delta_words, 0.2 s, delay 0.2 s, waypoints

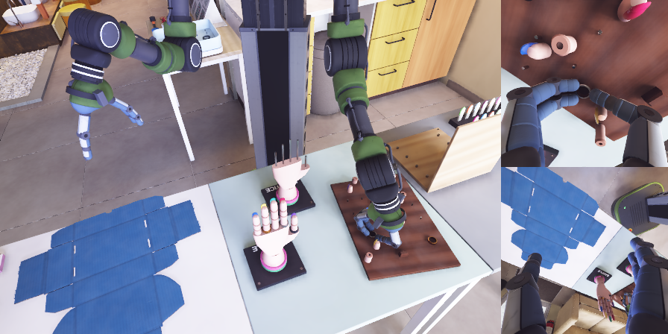R -377 439 576, 0 100 1, 57 0 82, 126, tips 0 -75 146, 12 74 147, -12 74 147. L 270 779 469, -8 99 10, 64 13 -76, 13, tips 0 15 128, 12 -15 130, -12 -15 130. Base. Camera 792, -7 71 70, 100 10 0

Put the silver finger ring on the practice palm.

R right 0 L left 15 up 59 away 14 close 13t500498500i500503499m500502499 B500500500
